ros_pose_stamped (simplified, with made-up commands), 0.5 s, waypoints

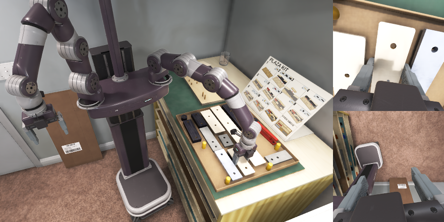R 250 -370 350, 0 0 -100, 0 -100 0, 94. L 550 388 37, 0 0 -100, -17 -99 0, 59. Base. Camera 915 -217 919, -67 34 -66, 47 88 -2
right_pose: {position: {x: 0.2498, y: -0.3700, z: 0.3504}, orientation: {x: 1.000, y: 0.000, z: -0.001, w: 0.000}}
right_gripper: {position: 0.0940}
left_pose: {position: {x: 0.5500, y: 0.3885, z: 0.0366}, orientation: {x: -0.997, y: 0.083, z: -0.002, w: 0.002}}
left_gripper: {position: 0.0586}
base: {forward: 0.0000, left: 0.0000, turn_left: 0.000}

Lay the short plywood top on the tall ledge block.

right_pose: {position: {x: 0.2495, y: -0.3700, z: 0.3505}, orientation: {x: 1.000, y: 0.000, z: -0.001, w: 0.000}}
left_pose: {position: {x: 0.5506, y: 0.3882, z: 0.0725}, orientation: {x: -0.997, y: 0.083, z: -0.001, w: 0.002}}
left_gripper: {position: 0.0486}
base: {forward: -0.0001, left: 0.0000, turn_left: 0.000}
